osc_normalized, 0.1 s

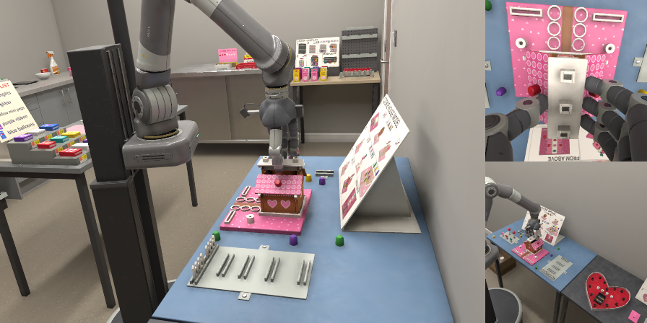R 445 -217 161, 0 3 -100, 23 97 3, 44, tips 0 -35 175, 30 32 178, 0 32 178, -30 31 178. Base. Camera 410 -1261 546, -6 94 -34, 100 4 -9

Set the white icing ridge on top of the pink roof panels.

[0.001, -0.001, -0.018, 0.000, 0.000, 0.000, 0.62, 0.000, 0.000, 0.000, 0.000, 0.000, 0.000, 0.000, 0.000, 0.000, 0.000, 0.000, 0.000, 0.000, 0.000, 0.000]
